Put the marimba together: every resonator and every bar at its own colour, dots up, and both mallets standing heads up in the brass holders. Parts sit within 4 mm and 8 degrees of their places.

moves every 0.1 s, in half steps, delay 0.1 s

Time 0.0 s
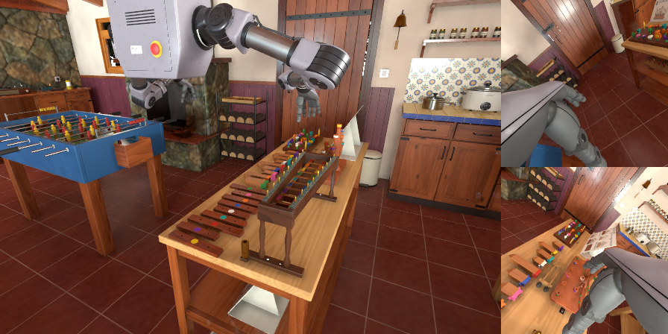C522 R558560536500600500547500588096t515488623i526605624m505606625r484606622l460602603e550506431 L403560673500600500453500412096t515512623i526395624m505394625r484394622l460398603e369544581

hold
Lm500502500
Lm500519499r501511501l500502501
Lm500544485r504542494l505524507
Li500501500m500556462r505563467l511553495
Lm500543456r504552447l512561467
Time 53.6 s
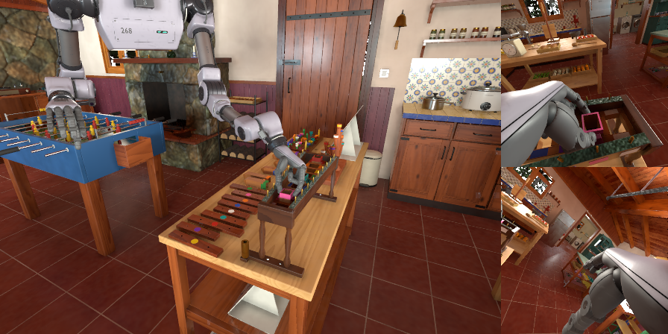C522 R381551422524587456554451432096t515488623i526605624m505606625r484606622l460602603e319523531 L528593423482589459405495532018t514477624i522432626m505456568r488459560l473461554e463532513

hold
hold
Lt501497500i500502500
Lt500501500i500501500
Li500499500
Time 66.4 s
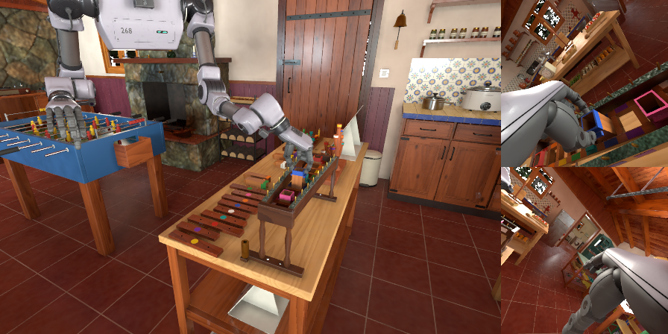C522 R381551422524587456554451432096t515488623i526605624m505606625r484606622l460602603e319523530 L539588444509599514405504531017t515475624i522432626m505456564r488457558l472461552e463531511

L500538500
L500524500
L499516501
L500508500
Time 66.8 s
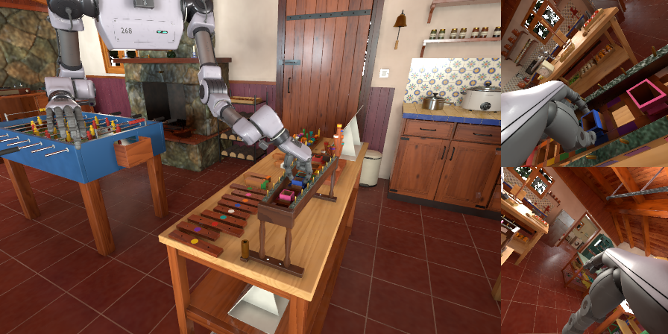C522 R381551422524587456554451432096t515488623i526605624m505606625r484606622l460602603e319523531 L539593444509599513405504531017t515475624i522432626m505456564r488457558l472461552e464530510

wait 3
Lt501496499i499504499
Lt500501500i500501500
Li500499500
hold
Lt500501500i500499500
Li500499500
Lt500504500i500496500
hold
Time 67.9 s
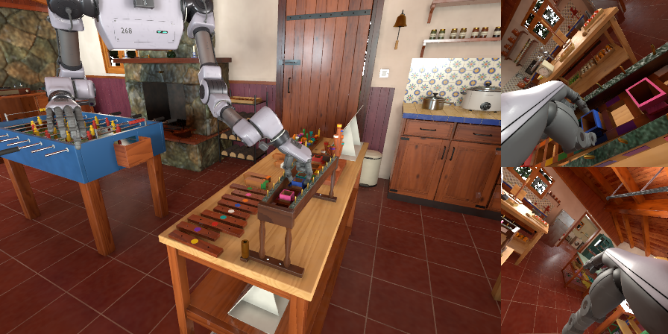C522 R381551422524587456554451432096t515488623i526605624m505606625r484606622l460602603e319523530 L539593444509599513405504531021t515478624i523429626m505456564r488457558l472461552e464530510

Lm500501503r500501502l500501502
Lm500501506r500501505l500501504
L500492500m500501507r500501505l500502505
L500480500m500500506r500501505l500501505
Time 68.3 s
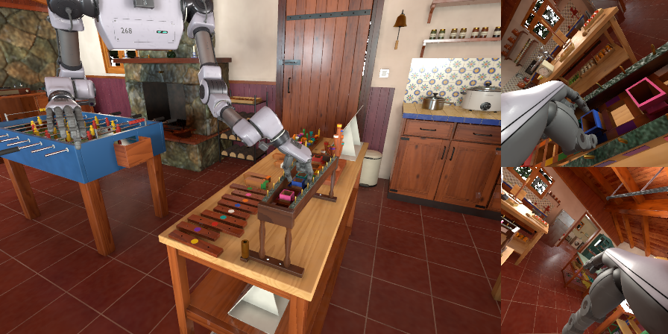C522 R381551422524587456554451432096t515488623i526605624m505606625r484606622l460602603e319523530 L539593444509599513405504531024t515481624i523426626m505457568r488458561l473462555e464530510

L500464508500498500500m500500504r500501504
L500442524497494500500r500501503l500500502
L502444550496486498500
L505468582493478498500m500500501
